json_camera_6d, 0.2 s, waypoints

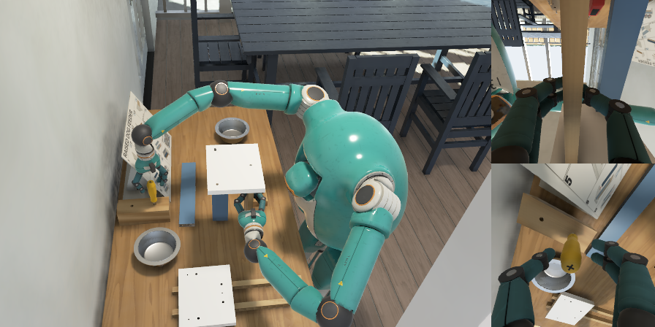R -342 79 1522, -3 73 69, 79 -40 46, 55, tips 0 -36 146, 12 36 147, -12 36 147. L 12 105 1426, -8 -67 74, -99 0 -10, 11, tips 0 14 145, 12 -14 146, -12 -14 146. Base. Camera 1283, 4 -73 -68
{"right": {"position": [-0.342, 0.079, 1.522], "rotation": [-0.609, -0.559, 0.562, 0.792, -0.399, 0.461], "gripper": 0.055, "thumb": [0.000, -0.036, 0.146], "index": [0.012, 0.036, 0.147], "middle": [-0.012, 0.036, 0.147]}, "left": {"position": [0.012, 0.105, 1.426], "rotation": [-0.067, 0.744, 0.664, -0.995, 0.002, -0.103], "gripper": 0.011, "thumb": [0.000, 0.014, 0.145], "index": [0.012, -0.014, 0.146], "middle": [-0.012, -0.014, 0.146]}, "base": [0.000, 0.000, 0.000]}

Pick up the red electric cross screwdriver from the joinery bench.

{"right": {"position": [-0.342, 0.079, 1.522], "rotation": [-0.609, -0.559, 0.562, 0.792, -0.399, 0.462], "gripper": 0.055, "thumb": [0.000, -0.037, 0.146], "index": [0.012, 0.036, 0.147], "middle": [-0.012, 0.036, 0.147]}, "left": {"position": [0.013, 0.105, 1.426], "rotation": [-0.069, 0.745, 0.663, -0.995, 0.001, -0.104], "gripper": 0.000, "thumb": [0.000, -0.022, 0.121], "index": [0.012, 0.016, 0.130], "middle": [-0.012, 0.014, 0.132]}, "base": [0.000, 0.000, 0.000]}
